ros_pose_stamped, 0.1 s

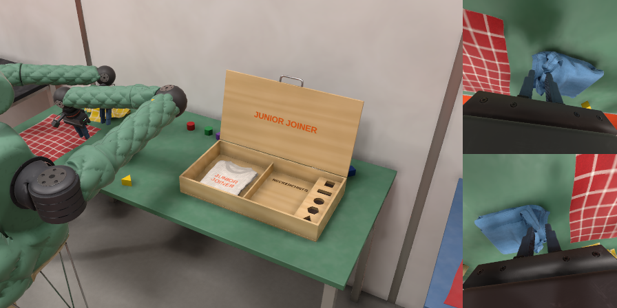R 607 272 99, 24 -2 -97, -4 100 -3, 22. L 740 276 100, -24 -4 -97, 5 -100 3, 22. Base. Camera -529 -1178 1172, 70 44 -56, 53 -85 0
right_pose: {position: {x: 0.6065, y: 0.2720, z: 0.0986}, orientation: {x: -0.023, y: 0.992, z: -0.015, w: 0.123}}
right_gripper: {position: 0.0222}
left_pose: {position: {x: 0.7395, y: 0.2756, z: 0.0998}, orientation: {x: 0.992, y: 0.020, z: -0.123, w: 0.020}}
left_gripper: {position: 0.0220}
base: {forward: 0.0000, left: 0.0000, turn_left: 0.000}

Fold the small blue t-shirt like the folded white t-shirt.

right_pose: {position: {x: 0.6063, y: 0.2671, z: 0.1008}, orientation: {x: -0.021, y: 0.992, z: 0.002, w: 0.122}}
left_pose: {position: {x: 0.7392, y: 0.2706, z: 0.1029}, orientation: {x: 0.992, y: 0.022, z: -0.123, w: 0.005}}
